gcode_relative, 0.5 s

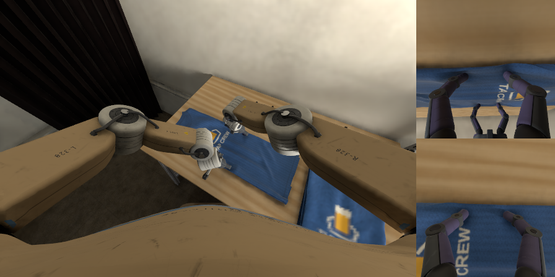R 538 -160 18, 40 -25 -88, -52 -85 0, 65, tips 0 -41 146, 0 41 146. L 356 -55 17, 36 -22 -91, 52 85 0, 66, tips 0 42 146, 0 -40 146. Base. Head 0 57. Camera 84 0 647, 54 0 -84, 0 -100 0

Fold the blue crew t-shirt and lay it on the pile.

T1 G91 G1 X0.4 Y0.1 Z-0.9 A0.0 B0.0 C0.0 S39.5
T1 M100 (thumb) 0.0 12.7 -1.6
T1 M100 (index) 0.0 -16.1 -2.6
T2 G91 G1 X0.7 Y0.0 Z-0.3 A0.0 B0.0 C0.0 S37.2
T2 M100 (thumb) 0.0 -13.3 -1.2
T2 M100 (index) 0.0 18.6 -2.5
